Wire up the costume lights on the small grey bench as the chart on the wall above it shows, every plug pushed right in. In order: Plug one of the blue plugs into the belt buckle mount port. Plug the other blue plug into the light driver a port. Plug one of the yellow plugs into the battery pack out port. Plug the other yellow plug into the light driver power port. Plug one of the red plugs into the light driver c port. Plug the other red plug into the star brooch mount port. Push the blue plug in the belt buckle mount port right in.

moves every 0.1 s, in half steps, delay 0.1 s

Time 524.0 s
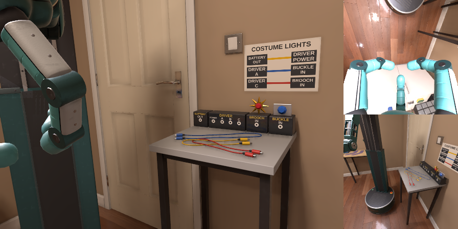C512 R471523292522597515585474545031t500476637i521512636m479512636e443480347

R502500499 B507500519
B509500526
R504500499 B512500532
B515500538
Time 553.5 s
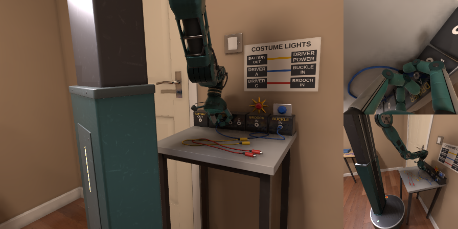C512 R549572505519594528554466577021t500529604i512507634m488507634e523505441

R504498505
R504496505
R504494505
R505494506
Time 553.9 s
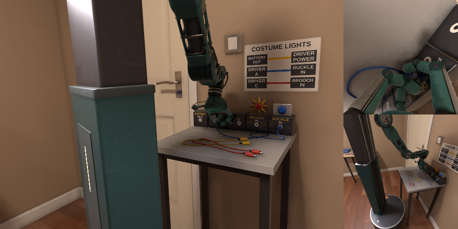C512 R549571505519594528554466577021t500529604i512507634m488507634e524504442

R507496510
R510498513
R512498516
R512496519t500500499
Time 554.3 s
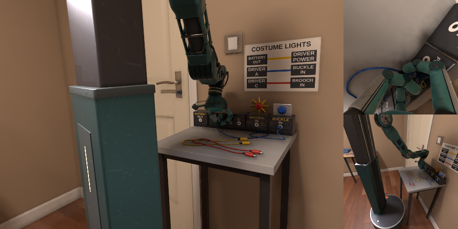C512 R550571506519594527554467577021t500529604i512507634m489507633e525503443

R514494522
R515494523
R516496521t500500501
R511496514
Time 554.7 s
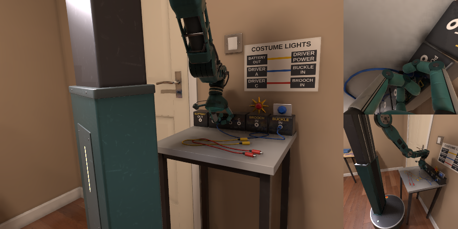C512 R551571507519594527554467577020t500529603i512507633m489507633e526501445

R506496508t500501502
R501498502
R499500498
R498500497
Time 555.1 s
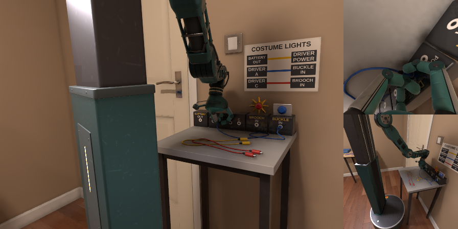C512 R551571507519594528554466577021t500529606i512507633m489507633e525502444

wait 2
Rt500499499i492495494m508495494
R502498499t500500499i497498498m503498498
Rt500500501i501500500m499500500
R499496498t500499502
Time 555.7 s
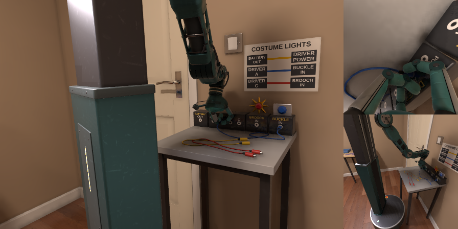C512 R551571507519594528554466577021t500529605i513507634m488507633e525503444

R498492497t500498502i501501500m499501500
R496488495502500499500t500497502i501501500m498501500
R495476494510500493500t500485513i505503500m495503500
R494464489519500485500t500466522i511507501m489506501
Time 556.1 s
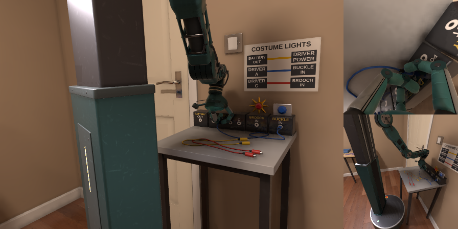C512 R550569507520594528554466577024t500528607i515508634m486508634e524504443

R489456478529504478500t500464521i511507502m489507502
R488454464532510476500t500471514i507504502m493504502
R500466440524532482500t500481508i501501501m498501501
R515480421513556490500t500488505i498499501m502499501
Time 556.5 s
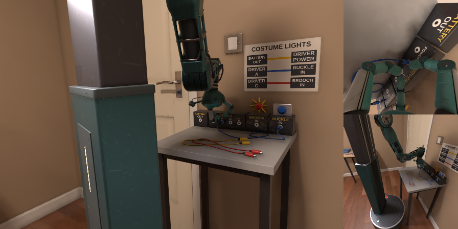C512 R549561503533584543550446567029t500489632i525515636m475514636e517513428

R526496412505570494500t500493502i497498500m503498500
R529506413502574496500i496498500m504498500
R531514411500574500500
R531518411499574506500i498499500
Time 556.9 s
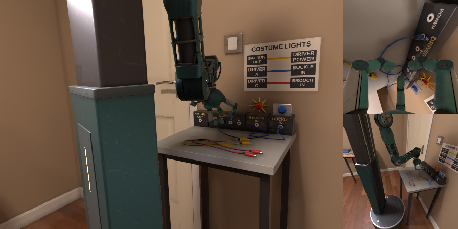C512 R553558485554579528571439536033t500477636i523513636m478513636e513518415

R529520420498568511500
R525520431498560514500
R520518447498544514500
R513512465500530513500t500499500
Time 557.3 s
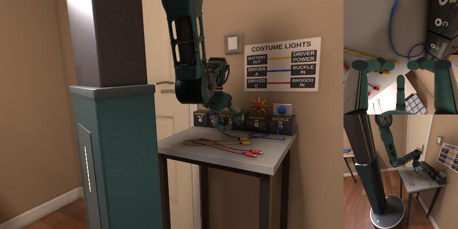C512 R559562467555583500583445498031t500477636i521512636m479512636e513519410

R507506482500516507500
hold
hold
hold
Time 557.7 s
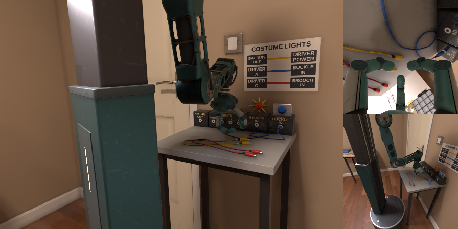C512 R561564462550586492585450486031t500476636i521512636m479512636e514519409

Rt500509506
Rt500508508
Rt500515498
Rt500521488
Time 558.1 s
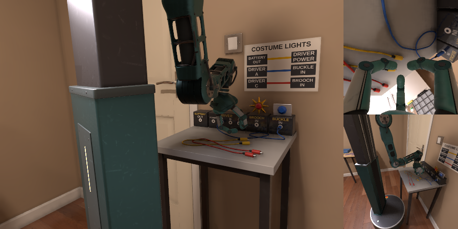C512 R561564462550586492585450486026t500484642i521512636m479512636e514519409

Rt500521488
Rt500519486
Rt500517485
Rt500516484
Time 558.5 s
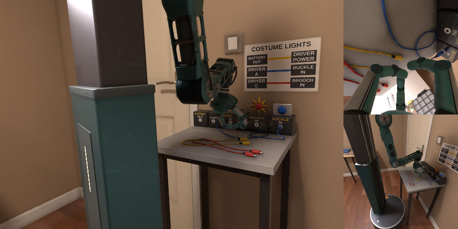C512 R561564462550586492585449486022t500510626i521512636m479512636e514519409

Rt500514486
Rt500511488
Rt500507493
hold
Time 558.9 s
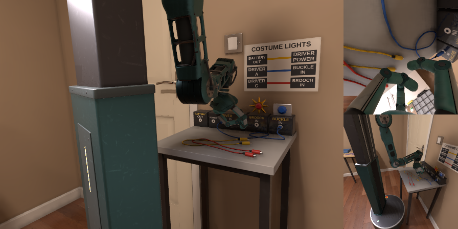C512 R561564462550586492585450486034t500527608i521512636m479512636e514519409

R500502500500500503500
R500516500500500507500
R500534500500500510500
R498548501501498512500
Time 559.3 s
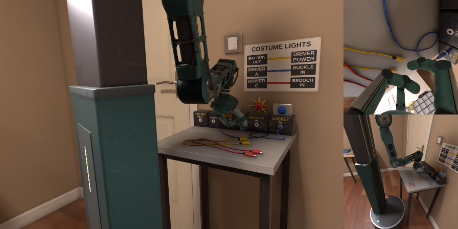C512 R561566462547588492587452486035t500530606i521512636m479512636e515519409

R498552501501498512500
R498542501
R500526500
R500512500
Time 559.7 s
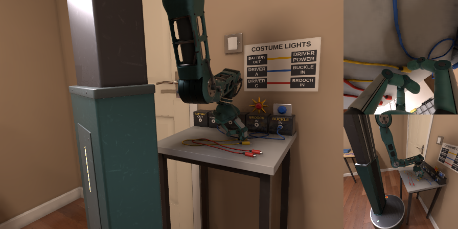C512 R560576463542591493590458487035t500530606i521512636m479512636e516519410

hold
hold
hold
Ri493496502m507496502
Ri491495500m509495500
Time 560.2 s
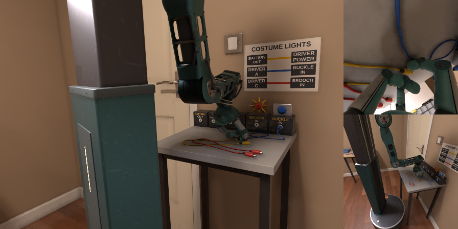C512 R560577463542591493590458487035t500530606i521512636m480512636e515519409

Ri489493494m511494494
Ri488493490m512493490
Ri488493490m512493490
Ri488493490m512493490
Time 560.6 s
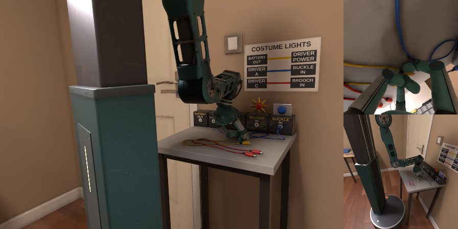C512 R560577463542591493590458487022t500530606i513507634m488507634e515519409

Rt500499498i488493490m511493490
hold
hold
R498480501
R495460506500496500500
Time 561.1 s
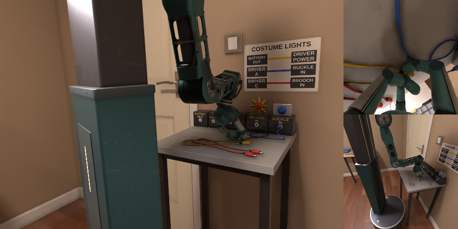C512 R560577463542591493590458487021t500529604i512507634m488507634e515519409

R476452531502482499500
R456456554500466497500
R441470570499454496500
R437482578500450493500
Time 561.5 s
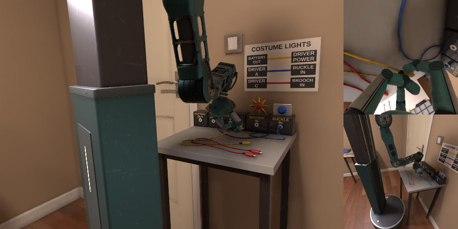C512 R556568468543590499590457498021t500529604i512507634m488507634e515518412

R433490581501448494500
R433492581502448499500
R436494581500448500500
R436496581501446502500
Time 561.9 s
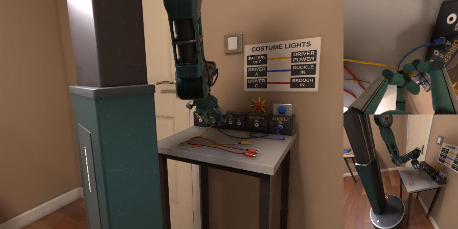C512 R542565486544588515583453530021t500529604i512507634m488507634e513517420

R435498582500446503500
R436502581496448505500
R439506582495450506500
R451512578496456505500
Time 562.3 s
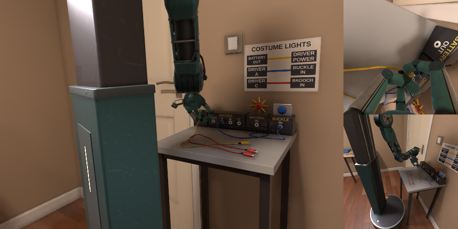C512 R528565503534589529566455560021t500529604i512507634m488507634e511512432

R476522564498470504500
R501530547500486503500
R512522529
R511510517500498500500
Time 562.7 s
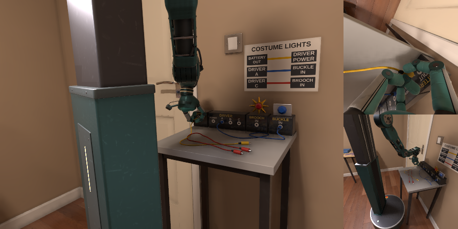C512 R522570517525591534552458574021t500528604i512507634m488507634e511504445

hold
hold
hold
R502500499
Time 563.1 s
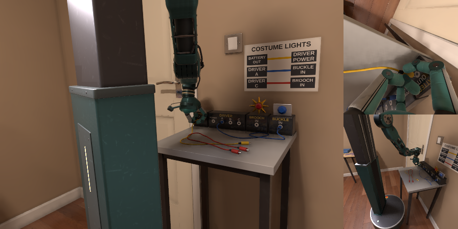C512 R524571519524591534552458575021t500529604i512507633m488507633e512502448

hold
hold
R502500499
hold
hold
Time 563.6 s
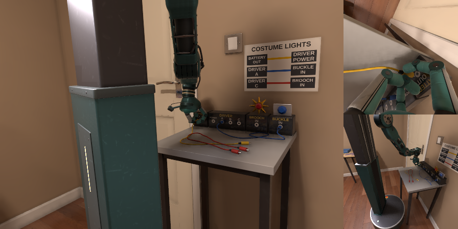C512 R524571519524591534552458575021t500529604i512507633m488507633e512502448

hold
R502502506494502505500
R504504509487502510500
R507500512489502508500
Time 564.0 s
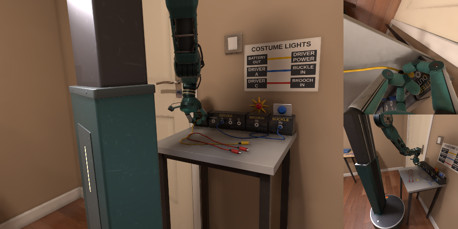C512 R524571520523592531553461575021t500529604i512507633m488507633e512501449

R504500509
R503498508
R504498505
R505498504
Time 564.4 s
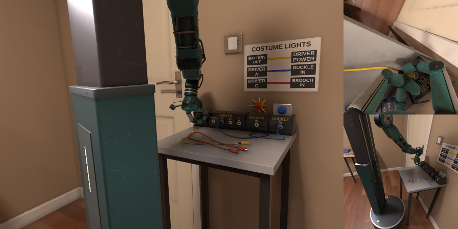C512 R525571522520594528554466577021t500529604i512507633m488507633e514495455

R504498505
R504496505
R505494506
R506494508
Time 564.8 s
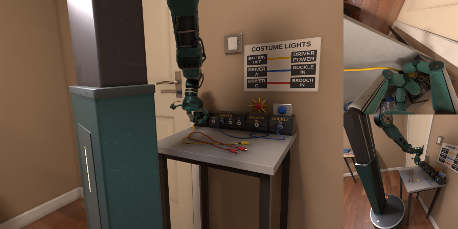C512 R526571522520594527554466577021t500528604i512507633m488507633e515494457

R508496511
R511496514
R513496518
R514496522
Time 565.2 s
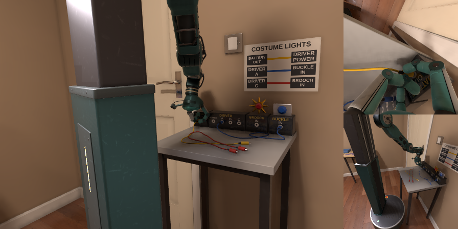C512 R526571523520594527554467577020t500529604i512507633m488507633e515492458

R515494523t500501501
Rt500501502
R510496513
R505498506
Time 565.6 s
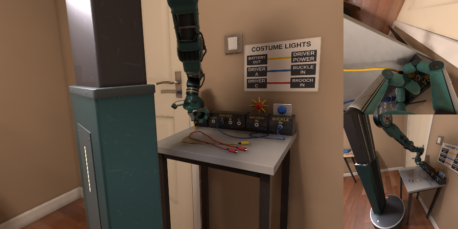C512 R527571524520594527554467577021t500529606i512507633m488507632e516488462

R500498500t500499498
R498500497
R498500494
R498500494
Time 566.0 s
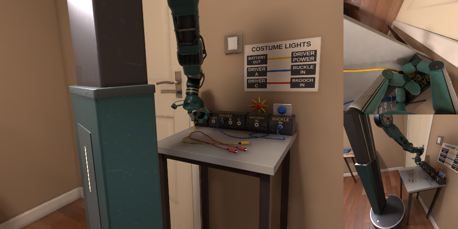C512 R527571524520594528554465576021t500529604i512507633m488507633e515491459

hold
hold
Ri494496496m506497496
R499498496i499500500m501500500
Rt500499500i501500500m499500500
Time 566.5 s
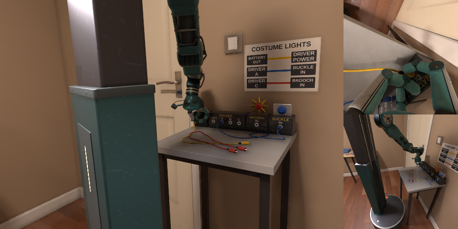C512 R527571524520594528554466576021t500529604i512507633m488507633e515492459

R498498497t500498501i501501500m499501500
R498494497t500497501i501501499m499501499
R496488495t500495504i502501500m498501500
R495474494t500479518i509505501m491505501
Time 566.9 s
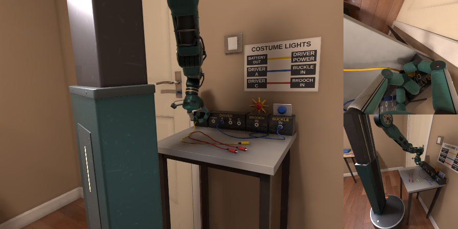C512 R526570523520594528554466577022t500526605i514508634m486508634e515493458

R494462489502500499500t500464525i513508502m486508502
R494458482511502492500t500464522i510506502m490506502
R492460473521504484500t500477512i504502502m496502502
R495462464525508481500t500485506i499499501m501499501
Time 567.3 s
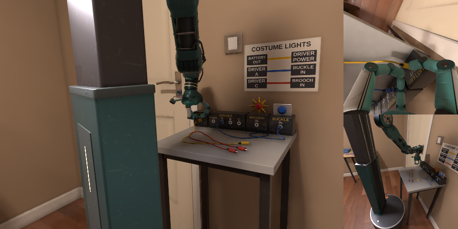C512 R525563521522593530554462575027t500493630i525515635m475514635e513499452

R512472440522522483500t500491503i497498500m503498500
R534488416516538485500t500494502i496498500m504498500
R549498402512546489500i496498500m504498500
R552502400508550491500
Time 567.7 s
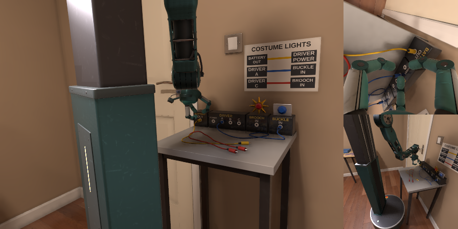C512 R528557509538584539558445560034t500477636i523513636m477513636e510512433

R552504400504550492500
R550508401502550493500
R552510403502550496500
R552512403500550497500
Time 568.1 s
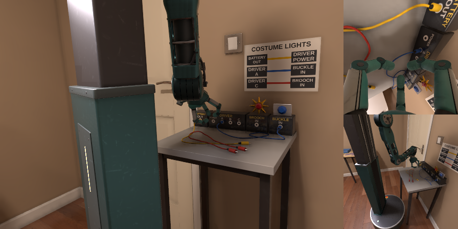C512 R539558488554580526572440534031t500477636i521512636m480512636e510518416

R552514403500548500500
R552518403498548504500
R550518407499548508500
R546516415500544510500
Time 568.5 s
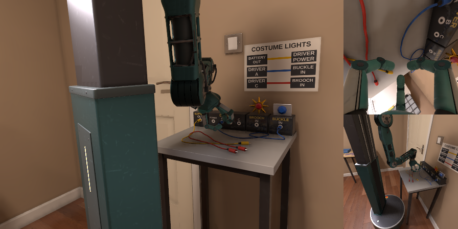C512 R550561467559580506580440507031t500477636i521512636m480512636e509520404

R536512432499534508500
R525508453500524507500
R513506475
R504502492500504500500
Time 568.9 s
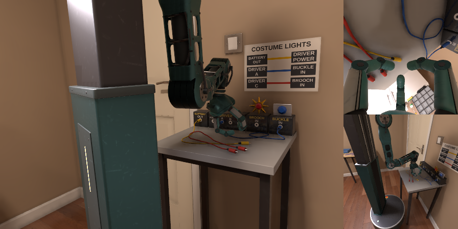C512 R558564452553584491583446485031t500477636i521512636m480512636e508520399

hold
hold
hold
hold
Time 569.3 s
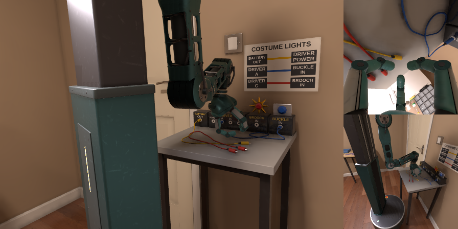C512 R558564451553584490583446484031t500477636i521512636m480512636e508520399

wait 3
Rt500510505
Rt500508507
Rt500515498
Rt500521488
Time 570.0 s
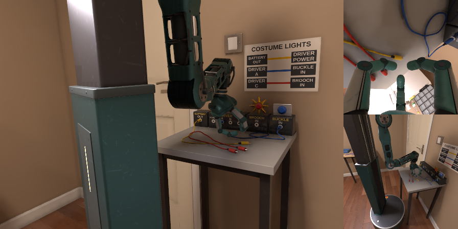C512 R558564451553584490583446484026t500483641i521512636m480512636e508520399

Rt500521487
Rt500519485
Rt500517485
Rt500515485
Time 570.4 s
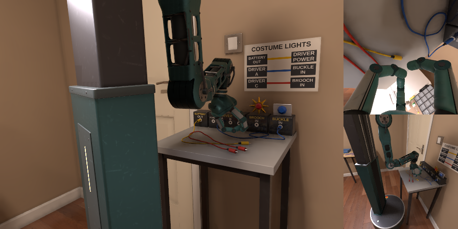C512 R558564451553584490583446484020t500508627i521512636m480512636e508520399

Rt500513486
Rt500511489
hold
hold
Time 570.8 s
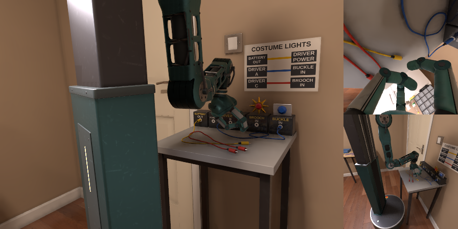C512 R558564451553584490583446484032t500526609i521512636m480512636e508520399

R500516500500500507500t500501500
R500532500501500514500
R500548500502502519500
R500554500503502518500
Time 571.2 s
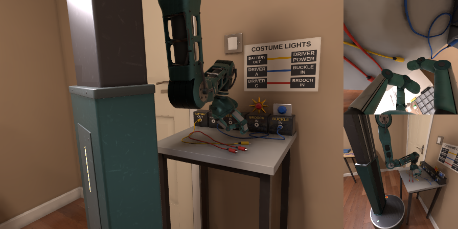C512 R558567451549587491585450484035t500530606i521512636m480512636e509520400

R500544500501500512500
R500528500
R500512500
hold
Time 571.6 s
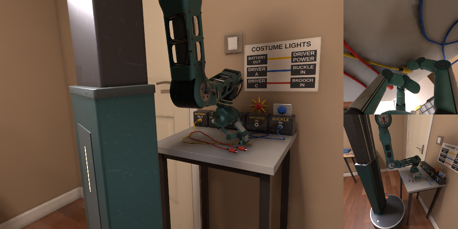C512 R558576451541591491589458483035t500530607i521512636m480512636e510520401

hold
Ri493496502m507496502
Ri491495500m509495500
Ri489493494m511494494
Ri488493490m512493491
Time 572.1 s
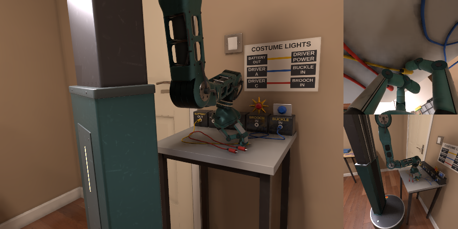C512 R558577451541591491589458483027t500530607i516509638m484509637e510520400

Ri488493490m512493490
Ri488493490m512493490
Ri488493490m512493490
hold
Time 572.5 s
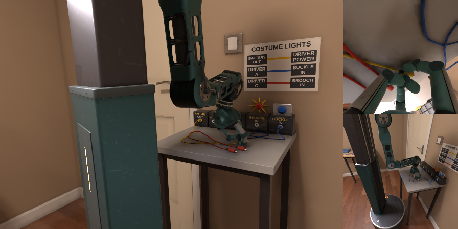C512 R558577451541591491589458483022t500530607i512507634m488507634e510520400

hold
R500480503500498497500
R494460509498494494500
R482452539492476483500
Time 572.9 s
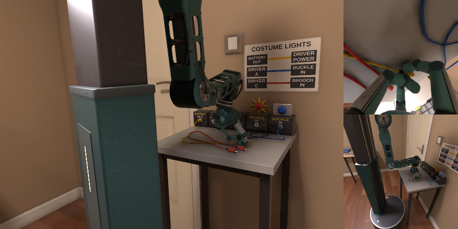C512 R558575451542590492589457483022t500530607i512507634m488507634e510520400

R468458570487454472500
R458472590485440471500
R456484597486436478500
R455490600486436485500
